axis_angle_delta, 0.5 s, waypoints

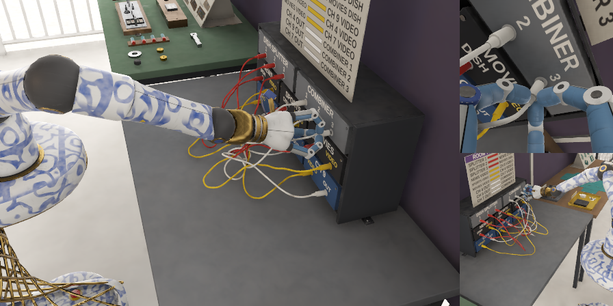R 758 -222 1039, 96 -1 -28, 13 -87 48, 7, tips 0 -15 132, 7 5 133, -9 4 133. Base. Camera 316 -970 1628, 23 76 -60, 96 -29 -1

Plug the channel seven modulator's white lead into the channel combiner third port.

position: 1.4 -0.2 -0.2; rotation: -0.21 -0.78 -0.60 0.3; gripper: 0.0; thumb: 0.0 1.1 -0.6; index: -1.3 -0.9 -1.1; middle: 1.5 -0.8 -1.2
